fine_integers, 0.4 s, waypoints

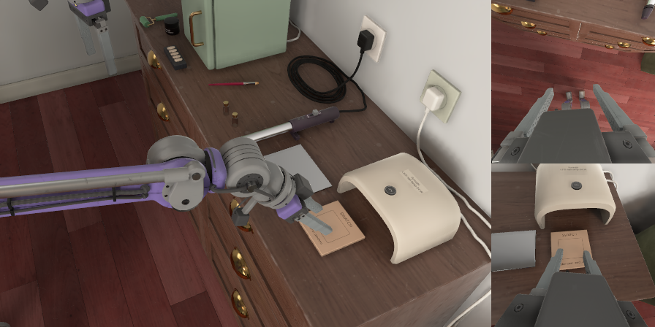R 730 -534 50, 57 -29 -77, -45 -89 0, 40. L 585 -16 195, 0 0 -100, 0 -100 0, 80. Camera 299 -804 735, 45 50 -74, 76 -65 1
72969,-53371,4974,27405,-6509,9868,4000,58492,-1627,19527,-31415,-1,-7,8000

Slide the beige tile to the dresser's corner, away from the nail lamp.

73252,-53466,4735,27382,-6500,9911,4000,58468,-1603,19535,-31416,-1,-1,8000
